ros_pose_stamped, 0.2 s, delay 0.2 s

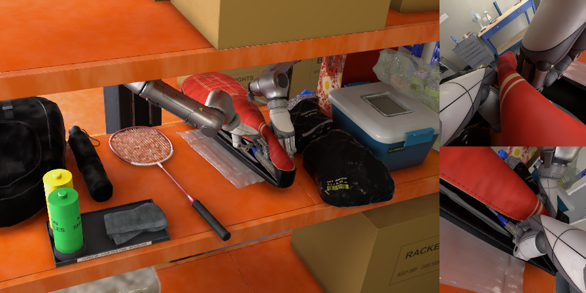R 658 -139 48, 12 -9 -99, 30 95 -5, 31, tips 28 83 93, 25 129 127, 6 132 133, -13 127 127. L 701 -31 44, -3 -6 -100, -93 38 0, 83, tips 10 1 134, 21 -99 136, 6 -99 135, -11 -93 132. Base. Camera 1612 -1270 1064, -57 61 -55, 70 71 5
right_pose: {position: {x: 0.6584, y: -0.1386, z: 0.0481}, orientation: {x: 0.149, y: 0.986, z: -0.035, w: 0.066}}
right_gripper: {position: 0.0309}
right_thumb: {thumb_x: 0.0277, thumb_y: 0.0832, thumb_z: 0.0930}
right_index: {index_x: 0.0255, index_y: 0.1288, index_z: 0.1273}
right_middle: {middle_x: 0.0061, middle_y: 0.1317, middle_z: 0.1335}
right_ring: {ring_x: -0.0130, ring_y: 0.1268, ring_z: 0.1273}
left_pose: {position: {x: 0.7006, y: -0.0307, z: 0.0440}, orientation: {x: 0.558, y: -0.829, z: 0.019, w: 0.030}}
left_gripper: {position: 0.0830}
left_thumb: {thumb_x: 0.0102, thumb_y: 0.0005, thumb_z: 0.1339}
left_index: {index_x: 0.0211, index_y: -0.0988, index_z: 0.1355}
left_middle: {middle_x: 0.0063, middle_y: -0.0986, middle_z: 0.1354}
left_ring: {ring_x: -0.0112, ring_y: -0.0934, ring_z: 0.1316}
base: {forward: 0.0000, left: 0.0000, turn_left: 0.000}

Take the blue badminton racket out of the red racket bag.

right_pose: {position: {x: 0.6586, y: -0.1349, z: 0.0450}, orientation: {x: 0.143, y: 0.986, z: -0.053, w: 0.063}}
right_gripper: {position: 0.0254}
right_thumb: {thumb_x: 0.0274, thumb_y: 0.0836, thumb_z: 0.0933}
right_index: {index_x: 0.0259, index_y: 0.1326, index_z: 0.1244}
right_middle: {middle_x: 0.0071, middle_y: 0.1197, middle_z: 0.1365}
right_ring: {ring_x: -0.0138, ring_y: 0.1315, ring_z: 0.1247}
left_pose: {position: {x: 0.6983, y: -0.0374, z: 0.0441}, orientation: {x: 0.555, y: -0.831, z: 0.017, w: 0.027}}
left_gripper: {position: 0.0802}
left_thumb: {thumb_x: 0.0103, thumb_y: -0.0017, thumb_z: 0.1339}
left_index: {index_x: 0.0250, index_y: -0.0985, index_z: 0.1360}
left_middle: {middle_x: 0.0064, middle_y: -0.0993, middle_z: 0.1354}
left_ring: {ring_x: -0.0112, ring_y: -0.0931, ring_z: 0.1315}
base: {forward: 0.0001, left: 0.0000, turn_left: 0.000}
